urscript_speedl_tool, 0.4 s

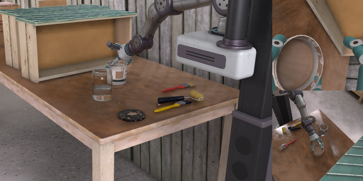R -80 412 1644, -51 49 71, 56 -44 70, 98, tips 0 -59 124, 44 25 126, -50 29 125. Camera 524, 1 32 95, 100 -3 0

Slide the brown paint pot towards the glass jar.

speedl(in_tool([-0.037, -0.023, -0.071, -0.01, 0.01, 0.00]), a=5)
rq_move(89)
set_thumb([0.000, 0.019, 0.003])
set_index([-0.022, -0.013, 0.002])
set_middle([0.021, -0.012, 0.002])
